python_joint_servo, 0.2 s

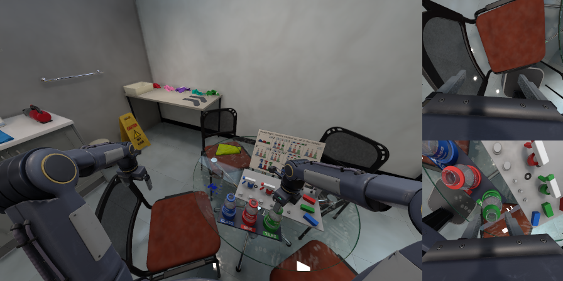R joints 0 21 2 106 -25 56 -27, 433 -239 181, 0 0 -100, 68 -73 0, 50. L joints 18 22 -6 90 -18 61 -16, 445 421 182, 0 0 -100, 0 -100 0, 110. Torso joints 478. Base. Camera 60 12 759, 81 11 -57, 13 -99 0
right.servo_j([0.004, 0.361, 0.028, 1.845, -0.434, 0.985, -0.474])
right.gripper.move(0.050)
left.servo_j([0.321, 0.390, -0.108, 1.570, -0.319, 1.060, -0.278])
left.gripper.move(0.110)
torso.move(0.478)
base.move(0.000, 0.000, 0.000)

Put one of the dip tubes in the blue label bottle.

right.servo_j([0.009, 0.366, 0.003, 1.731, -0.426, 1.034, -0.430])
right.gripper.move(0.022)
left.servo_j([0.320, 0.391, -0.108, 1.569, -0.319, 1.061, -0.278])
